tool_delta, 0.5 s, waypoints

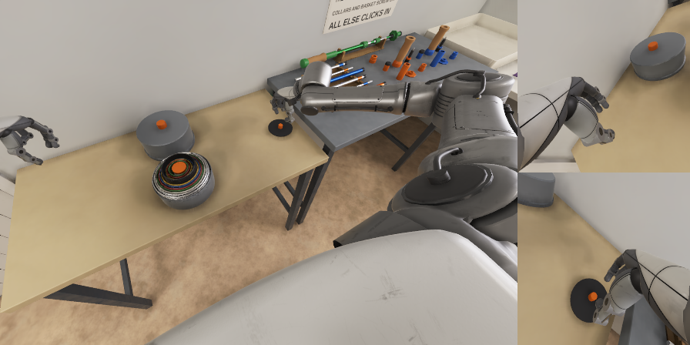R 89 561 652, -1 100 -1, -61 0 79, 24, tips 15 23 123, 17 78 123, 7 47 80, -11 44 71. L -594 456 386, 0 100 0, 0 0 -100, 44, tips 14 -20 134, 26 -80 135, 7 -81 135, -11 -43 72. Base. Camera 625, 0 82 57, 100 0 0

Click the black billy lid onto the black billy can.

R499500503500500500507t499494506i501509508m499501512r500500499 L500500500500500500501t500500500i500500500m500500500r500500500 B500500500
